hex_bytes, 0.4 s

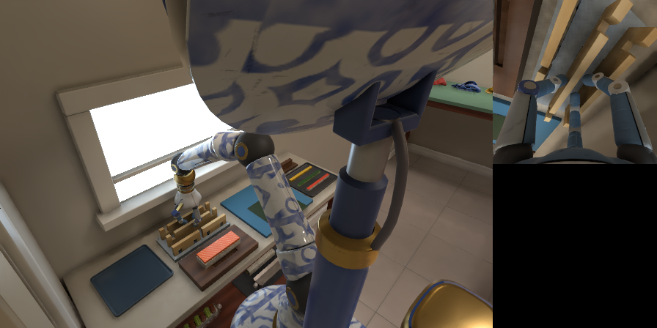R -212 735 771, 0 100 1, -70 -1 72, 29, tips 0 -22 147, 19 11 147, -19 11 147. Base. Camera 798, -1 54 84, 100 1 0

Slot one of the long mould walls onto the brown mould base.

800800800800800800FB38008478017C27DD80183E7DD801800800800
